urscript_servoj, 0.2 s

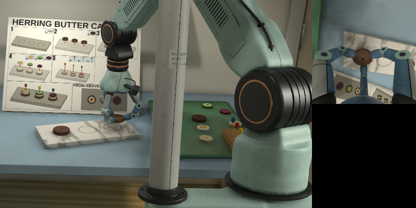R joints -31 39 91 -6 44 -56, 453 283 49, 0 -1 -100, -2 100 -1, 38, tips 0 -29 133, 22 12 133, -23 13 133. Torso joints 270. Base. Camera -916 326 604, 93 -11 -34, -9 -99 7
servoj([-0.5385, 0.6796, 1.5882, -0.1114, 0.7613, -0.9711])
rq_move(187)
set_thumb([0.000, -0.029, 0.133])
set_index([0.022, 0.012, 0.133])
set_middle([-0.023, 0.013, 0.133])
set_torso([0.270])
set_base([0.000, 0.000, 0.0000])

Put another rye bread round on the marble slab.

servoj([-0.6026, 0.7273, 1.4905, -0.1113, 0.8105, -0.9081])
rq_move(214)
set_thumb([0.000, -0.025, 0.131])
set_index([0.017, 0.010, 0.131])
set_middle([-0.017, 0.010, 0.131])
